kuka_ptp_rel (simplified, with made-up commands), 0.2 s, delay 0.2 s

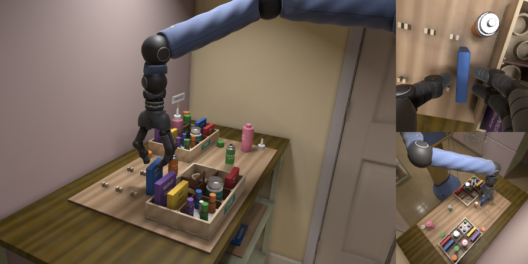R joints 96 23 -117 85 -66 8 -36, 853 -122 122, 0 0 -100, -99 -14 0, 34, tips 0 -29 177, 15 28 178, -15 28 178. Torso joints 852. Base. Camera 330 689 568, 39 -86 -34, -90 -43 5

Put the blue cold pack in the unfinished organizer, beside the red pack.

PTP_REL {A1 -0.18, A2 -0.03, A3 -0.16, A4 -0.10, A5 0.24, A6 -0.11, A7 -0.04}
GRIP(20.4)
SET_thumb({thumb_x 0.0, thumb_y 3.1, thumb_z 0.0})
SET_index({index_x 0.0, index_y -2.3, index_z 0.0})
SET_middle({middle_x 0.0, middle_y -2.9, middle_z 0.0})
SET_torso({t1 1.0})
